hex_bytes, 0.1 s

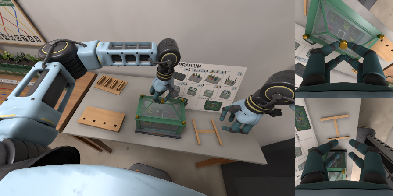R 334 416 179, 0 100 0, -14 0 -99, 24, tips 19 -20 131, 19 20 131, -19 20 131, -19 -19 131. L 62 401 302, 0 100 0, -93 0 -38, 13, tips 18 14 130, 19 -15 130, -19 -5 127, -19 5 127. Base. Head 15 53. Camera 636, 0 80 60, 100 0 0

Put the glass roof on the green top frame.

800800800800800800C728008008008008008008008008008008008008037FE80C800800800E9C80091087680064D8FF8006D78BD8009278B4800800800800800
